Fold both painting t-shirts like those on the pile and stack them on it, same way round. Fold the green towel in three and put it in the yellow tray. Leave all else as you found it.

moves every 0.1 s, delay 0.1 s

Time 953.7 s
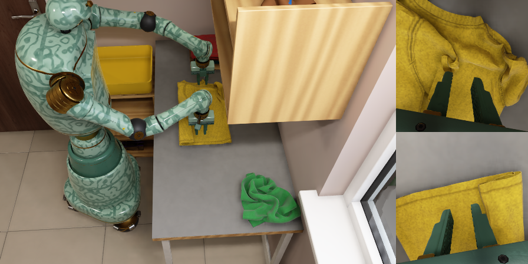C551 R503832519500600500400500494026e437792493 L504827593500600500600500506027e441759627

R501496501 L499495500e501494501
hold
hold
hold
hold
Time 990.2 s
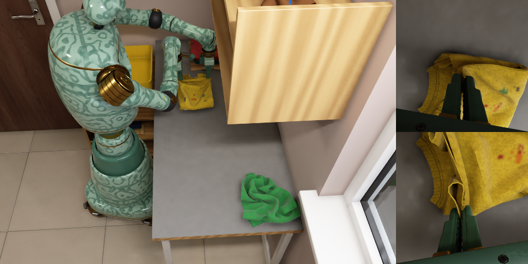C551 R478828603517599502505501400004e464794532 L512828605500599484506484401005e447768645

R498525508500500499500e488504505 L499525508
R498520505e496502501 L499520505
R499512502e500501500 L499512502
hold
hold
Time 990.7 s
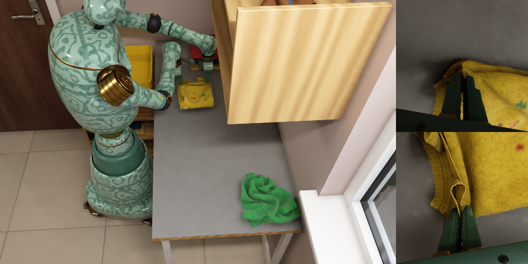C551 R478838607517598501505500400004e459795535 L511838608501598483505483402005e444774644

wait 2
R500500500
hold
R500500501 L499499501
hold
R500499500
hold
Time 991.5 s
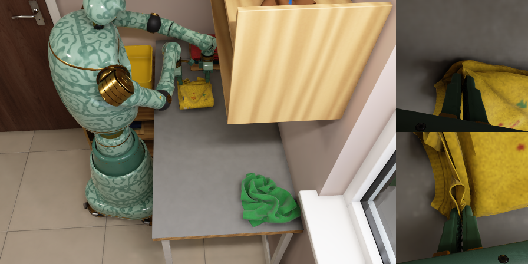C551 R478839607517598501505500400004e458795535 L511838608501598483505483402005e444774644

hold
hold
Re506497500
Re511494499
R500500501500500500520e510494500 L500500500500500500519
R499502504e503496503 L500501504
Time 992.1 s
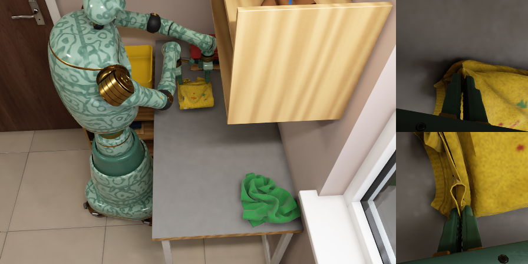C551 R478838607518598501505500400004e461794535 L511838608501598483505483402005e444774644

R498503508 L499501509
R498502514503500500500 L498501514
R499499517505500500500e496496508 L498499517
R499494516505500500500e502494506 L499495515
R499490512505500499500e504495503 L499490512
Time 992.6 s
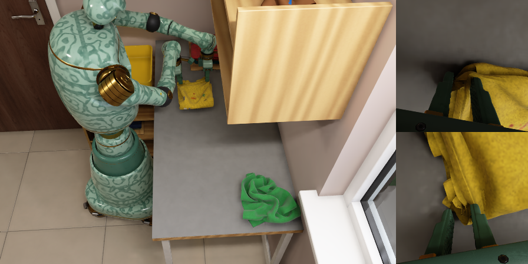C551 R477839612517598504505504400024e460792538 L511839614501598483505483402024e442774647

R499484507504499499500e503497501 L499486507
R499481502502499499500e502499500 L500482502501500500500
R500481496501500499500e501501498 L500482497503500499500
R501483492500500498500e502503495 L501484492504500499500
R501486488 L502485488504500498500
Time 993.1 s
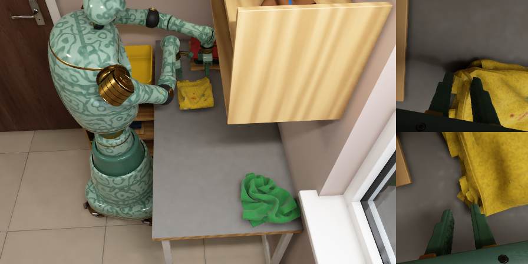C551 R477831615519598510506509401024e461791539 L511831617502599485505484401024e442770650

R501489485500501499500 L501488484503500498500
R501490484500500499500 L501490483503500498500
R501493484499500499500 L501492484
R501495487499500499500e503504491 L501494487502500500500
R501497491e499504494 L501496490
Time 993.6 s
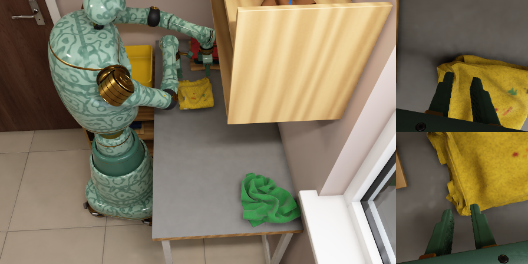C551 R478825608522597510506509401024e466792533 L512825609505599490504490401024e445768649

L500498495500499499500
hold
R499500500 L499500500500500500500
hold
hold
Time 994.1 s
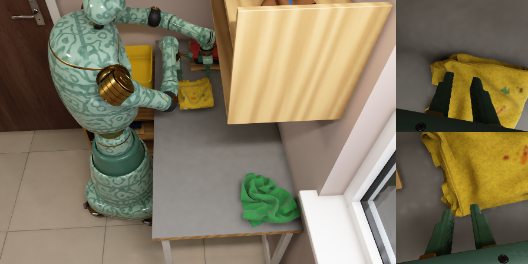C551 R478825605522597509506508401024e466793531 L512825607506599491505491401024e446767647

R500499492500500499518 L501499493501500500517
R501499484500501498500 L501499484503500499500
R502500474501501497500 L501500474505500498500
R503500467501501497500 L502500468507500498500
R503500464500501497500 L502499465507500499500
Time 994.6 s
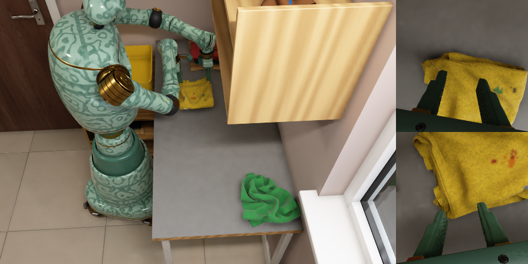C551 R479825599525596510506509401042e468795525 L512825601507600495505495400041e448767643

R503500463500501496500e514503467 L503499464507500498500
R503501463500500496500 L502500466507500498500
R503502463499500497500 L502500467507500498500
R502506464499501498500 L502505468
R502510466 L501510469
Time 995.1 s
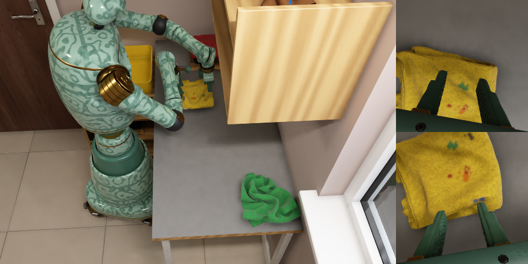C551 R480825579531594511505509401042e473798507 L514825582510599508505508400041e455765627

R501511474 L501511477
R501510482 L501509484
R500505491 L500505492
R500502497
Re503498499
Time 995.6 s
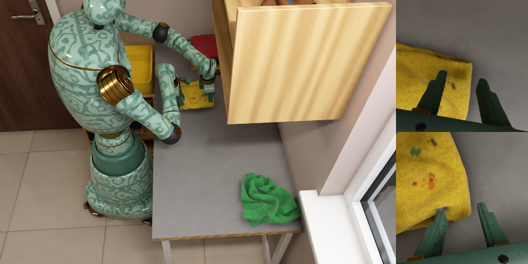C551 R481830567532594510505509401042e470802494 L514830571510599509505509401041e457767616

hold
hold
R500503501 L500504500
R500509503 L500509500
R500515504 L500515500
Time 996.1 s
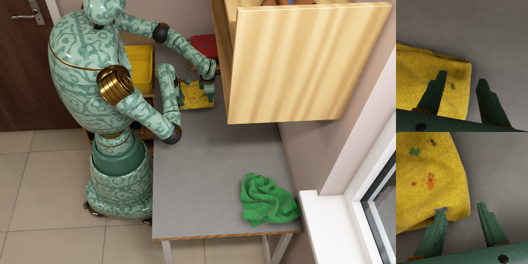C551 R481830567532594510505509400042e470801494 L514830571510599509505509401041e457767616

R499519504 L500519501
R499521503 L500521501
R500520502 L500521501
R499516501 L500517500
R499511500 L499512500
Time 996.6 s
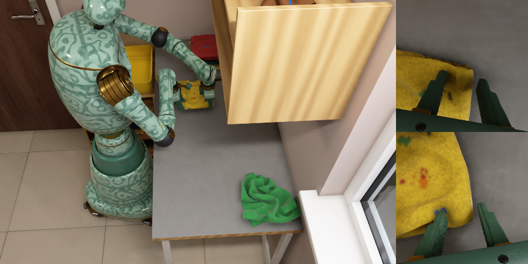C551 R481840569532594509505508400042e462806494 L514840572510599509505509401041e455772613

R499506499 L499505500
hold
L500501500
hold
hold
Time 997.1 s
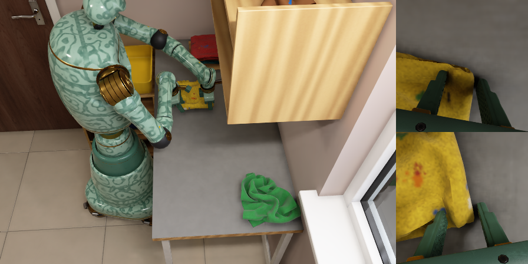C551 R481843569532594510505509400042e459808493 L514844571510599509505509401041e454773612

R500500500500500500497 L500500500500500500497
hold
L500500499500500500497
R500501500500500500497
L499500499500500500497
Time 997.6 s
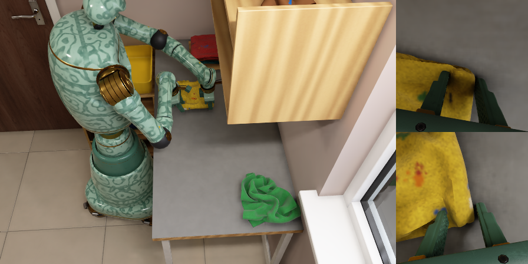C551 R481843569532594510505509401039e459808493 L514844572510599510505509401036e454773611

R500500500500500500497
L500500500500500500497
R500500499499500500497 L500500500
L500500500499500500497
R500500500500500500497
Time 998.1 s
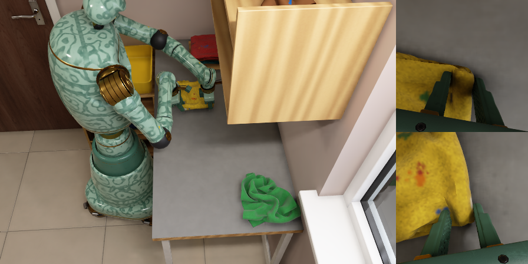C551 R481843569532594510505509401031e459808493 L514844571510599510505509401030e454773611

L500500500500500500497
R500500500500500500497
L500500499500500500497
R500501500500500500497
Re503498499 L500501500500500500497
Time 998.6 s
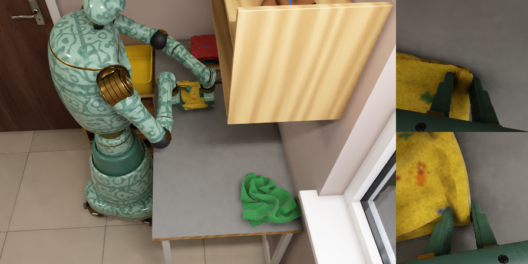C551 R481843569532594510505509401026e459808493 L514844572510599510505509401023e454773611

R500500499500500500497
R500500499 L500500499500500500497
R500501500500500500497
L500501500499500500497
R500500500499500501497
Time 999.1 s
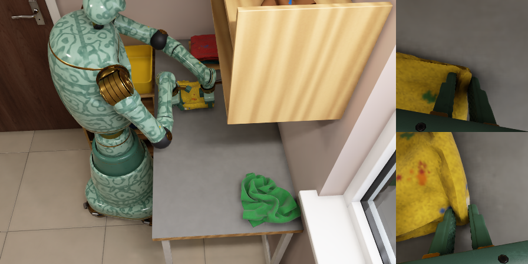C551 R481843569532594510505509401019e460807493 L514843571510599510505509401018e454773611

L499501500500500500497
R500501500500500500497
L500500500500500500497
R500501500500500500497
R501501500 L500501500
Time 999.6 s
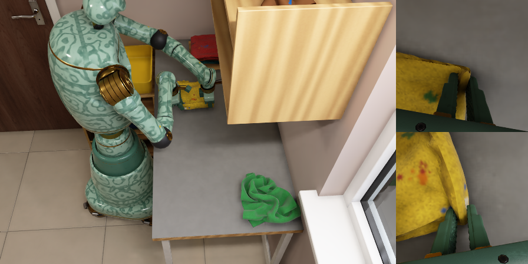C551 R481843569532594510505509401015e460807493 L514843571510599510505509401013e454773611

hold
hold
R501493502500500500493 L500493501500500500494
R501484504500500500493 L500483502500500500494
R500474507 L500472505
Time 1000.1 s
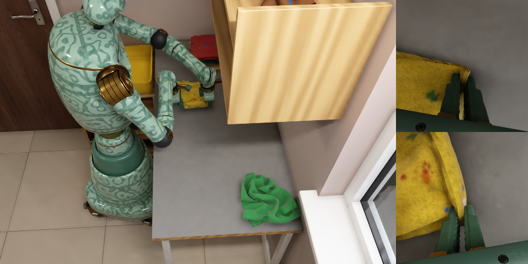C551 R481841569532594510505509401008e461807494 L514841572510599510505509401007e454773612

R499465509 L500464507e506482519
R499461511500500499500 L500461509500500499500
R501461512 L500461511
R502461511499498499500 L501461512499498499500
R502462509498495498500 L502462514498495499500
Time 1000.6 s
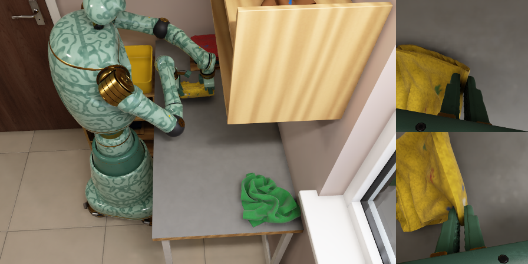C551 R481823575533594510505509401008e474799502 L514823576512599510505509401007e457765621

R504463507497492498500 L503463516497492498500
R506464506497490498500 L504464518497490498500
R507467505496488498500 L505466519496488498500
R508468503495487498500 L505468519496487498500
R508473501494488497500 L503473517495488497500
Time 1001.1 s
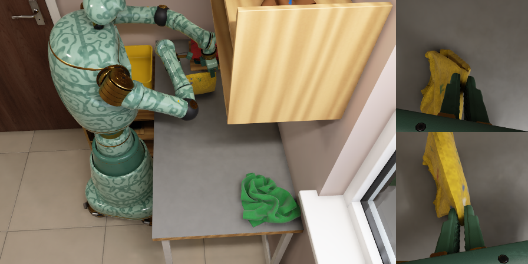C551 R484804578535593511523502403008e488782510 L517804586514599506523502403007e457755632

R508478500494489496500 L502478514494489496500
R508482500493490496500 L501482512493489496500
R508484499492490496500 L501483511492489496500
R507485498492489496500 L501485510492489495500
R507486498492489495500 L501486510492490495500
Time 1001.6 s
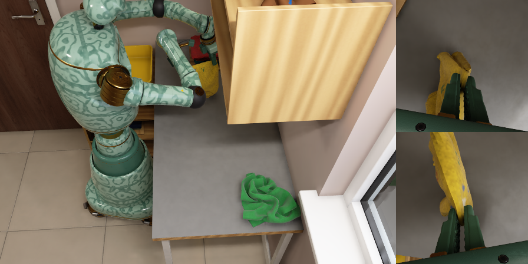C551 R488793578540591506542487410008e496767513 L518793593521598496543488410007e454750642

R507487498492490495500 L501488509492490495500
R507487499492490495500 L501488509492490495500
R507488499492489496500 L500489509492489496500
R508488499493489496500 L500488508492489496500
R508489499493489495500 L501488508492490495500
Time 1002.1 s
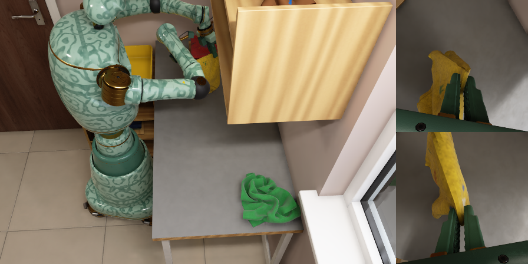C551 R492786577547588502557471423008e499756515 L518786598531594487557471424007e449750651

R508489500493490494500 L501489508493490494500
R508488500494490493500 L501489508494489493500
R508488501495490492500 L501489508495490492500
R509488501496490491500 L501489508496490492500
R509489501496490491500 L500489509496490491500
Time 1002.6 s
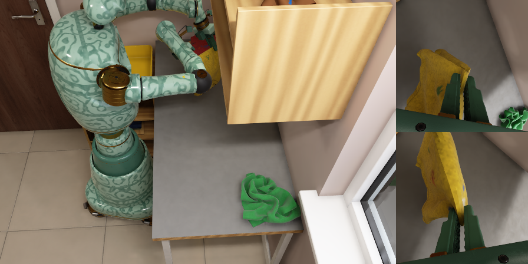C551 R497781577557582502566455439008e501748515 L519780602545588484566455440007e444751658

R509489501496489491500 L500488508496490491500
R508489502496489491500 L500488508496490491500
R509488502496490491500 L500489508496490491500
R509489502496490492500 L500490508496490491500
R509490502496490492500 L499490508496489491500
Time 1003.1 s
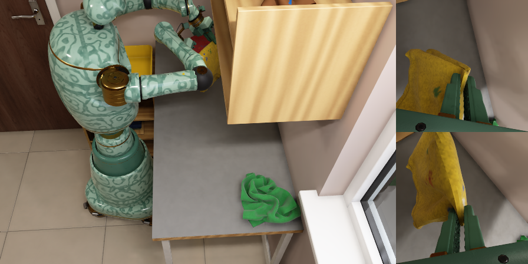C551 R502775578569572508567440456008e502742513 L520775607562578488567440456007e438753663

R509490502496490491500 L499490507496490491500
R508490502496490491500e501501494 L499490507496490491500
R508491503496490491500e502503492 L498491507496490491500
R509491503496490491500 L498491507497490492500
R509492503496490491500 L498492506497490492500
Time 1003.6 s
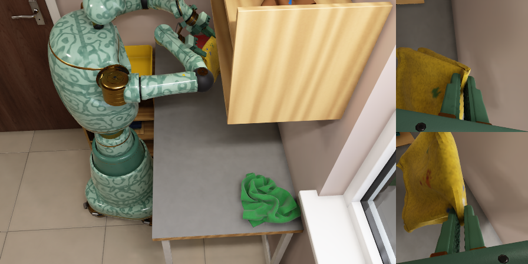C551 R507770580578561517563427474008e502741510 L519770611575566495563427474007e434755666

R507493502497491493500e501509492 L498493505497492493500
R505495501498494495500e501511493 L498495503497494495500
L499497501499497497500
R500499500500499499500
hold
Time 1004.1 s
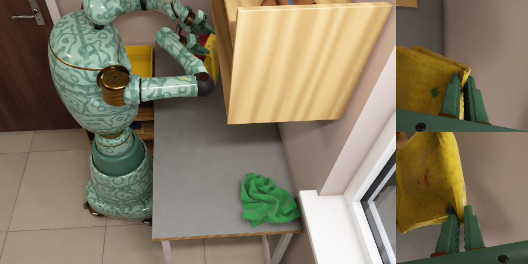C551 R510767581581554523558420484008e503744507 L519767613581559501558420484007e432757667

R499499500
hold
hold
hold
hold
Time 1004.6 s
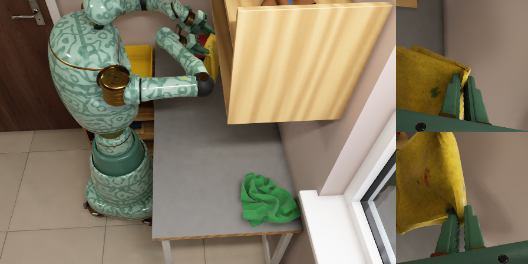C551 R510767581581554524558420484008e503744506 L519767613581559501558420484007e433757667

hold
hold
hold
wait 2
B500500501
B502499510
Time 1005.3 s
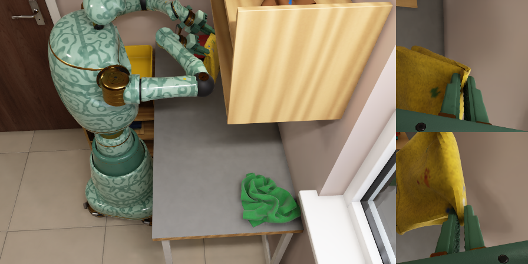C551 R510767581581554524558420484008e503744507 L519767613581559501558420484007e433757667

B506498526
L500500501 B511496542
B514494554
B514494557
B512495551
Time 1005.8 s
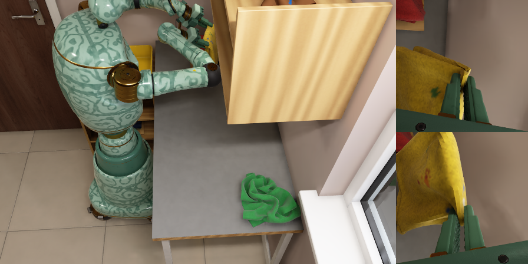C551 R510767597577554534560420492008e511744519 L514767630580559512560420492007e423757671

B509496538
B505498519
hold
hold
hold
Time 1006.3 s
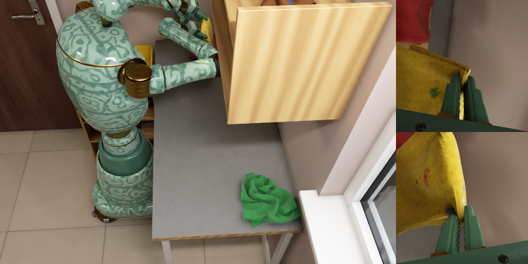C551 R508767607573554541560420498008e518744533 L509767640579559519560420497007e413757674

hold
hold
hold
hold
hold
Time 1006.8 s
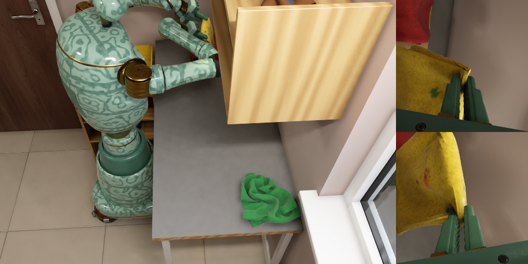C551 R508767607573554541560420498008e518744533 L509767640579559519560420497007e413757674

hold
R502499507500499499500 L501499507500499499500
R505499515500498497500e496511506 L503499515500498497500
R508499523501498496500e494519509 L506499523500498496500
R512499529501497495500e491525510 L509499529501497495500
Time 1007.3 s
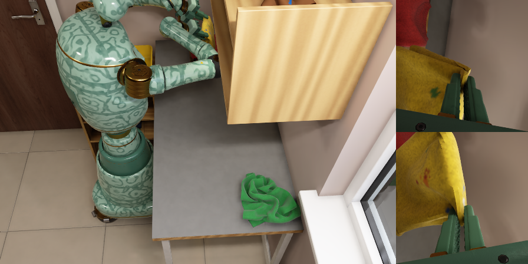C551 R510767611574552542558419499008e517746534 L510767644580557521558419498007e412758674

R514499531501496494500e489527510 L512498531501496494500
R516498531501496493500e487529510 L513498531501496493500
R517498530501496493500e487529509 L514499530501497493500
R518499529501496493500 L516499530501497493500
R520499528502495493500 L518499529501496493500
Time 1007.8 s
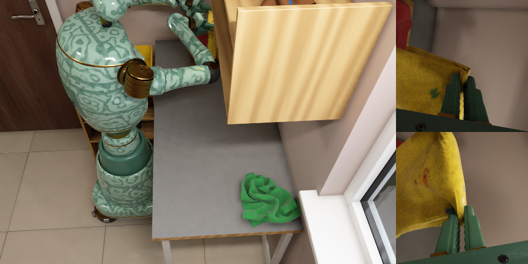C551 R518767628576544547550413501008e511760540 L518767661584548527549413500007e408760675

R522498527502495493500 L519499527501496493500
R522499525501496493500 L520499525501497493500
R523500524501498494500e493503508 L522499524500498494500
R525500523501498495500e494500509 L524501522500499495500
R527501521501499496500e492501510 L525502520500500496500
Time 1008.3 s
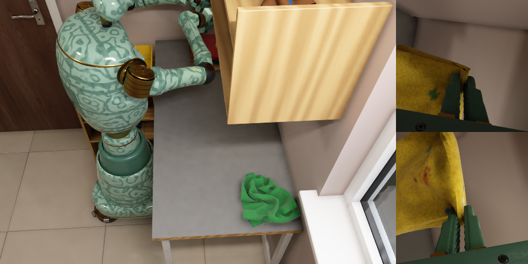C551 R531767642578535552540408502008e506765545 L529767675587538532539408502007e411761673

R528502520501499496500e488507511 L527502518501500496500
R528502518501499496500e487507511 L528502517501500496500
R528504515501499496500e491502511 L530503515500500496500
R528503514501500496500e492497511 L530503514500500496500
R523502511501500497500e491499510 L524503510
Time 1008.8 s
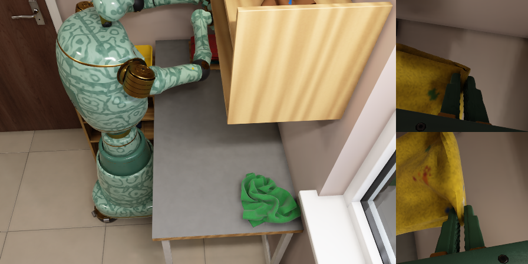C551 R546769651580530552534406502008e501766551 L545769685589532532533406502007e422760667

R516501507500499497500e491502508 L517501506500500498500
R508500503500499498500e495503504 L508499502
hold
hold
L500499500
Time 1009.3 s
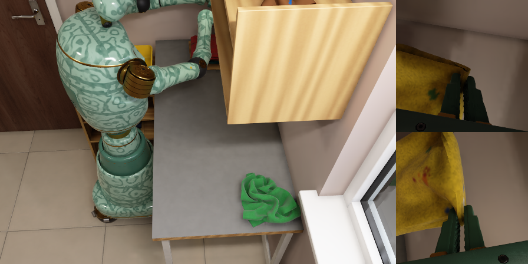C551 R553770654580527553531405502008e497767555 L551770688590530532531405502007e429757663

hold
hold
hold
hold
hold
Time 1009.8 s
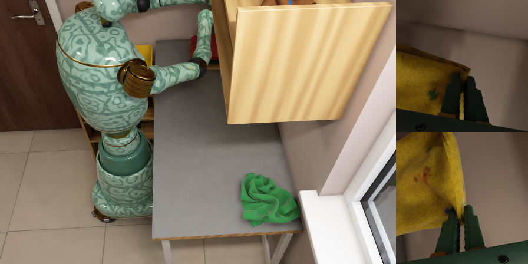C551 R553770654580527553531405502008e497767555 L551770688590530532531405502007e429757663

L500499498
hold
hold
hold
hold
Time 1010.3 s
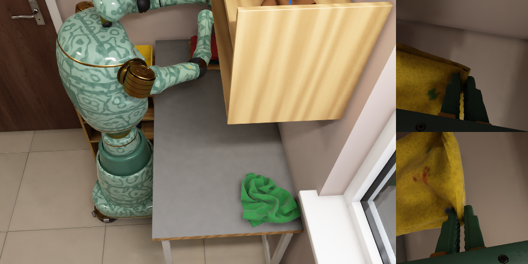C551 R553770654580527553531405502008e497767555 L551770687590530532531405502007e430757663

hold
hold
L499499500
hold
hold
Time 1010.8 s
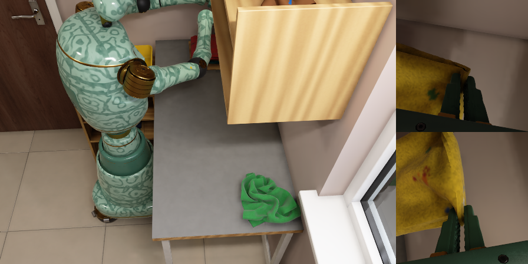C551 R553770654580527553531405502008e497767555 L551770687590530532531405502007e430757663

hold
hold
R495502499 L495502499
R489505499500500501500 L489505499
R484510499500500502500 L484510499500500501500
